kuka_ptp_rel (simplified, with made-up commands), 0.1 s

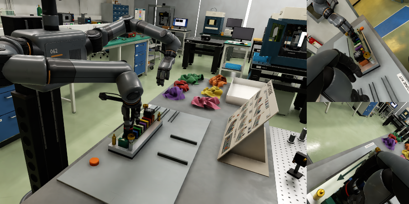R joints 80 61 -76 104 126 -64 -64, 501 -64 123, 0 1 -100, -39 92 1, 30, tips 17 24 123, 26 71 124, 6 70 124, -13 40 64. L joints 79 106 -78 115 139 -64 -64, 466 318 189, 0 0 -100, -18 98 0, 38, tips 17 -19 123, 26 -74 124, 6 -74 125, -13 -40 67. Torso joints 654. Base. Camera 888 -691 545, -38 83 -40, 89 44 7

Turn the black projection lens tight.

R: PTP_REL {A1 0.27, A2 2.12, A3 -1.30, A4 3.01, A5 -2.14, A6 4.75, A7 5.99}
R: GRIP(13.9)
R: SET_thumb({thumb_x -0.1, thumb_y -2.9, thumb_z 1.8})
R: SET_index({index_x 0.0, index_y 1.6, index_z 0.5})
R: SET_middle({middle_x 0.0, middle_y 1.2, middle_z 0.8})
R: SET_ring({ring_x 0.0, ring_y 0.0, ring_z -1.2})
L: PTP_REL {A1 -0.08, A2 -0.09, A3 -0.07, A4 0.01, A5 -0.08, A6 0.14, A7 -0.02}
SET_torso({t1 1.1})
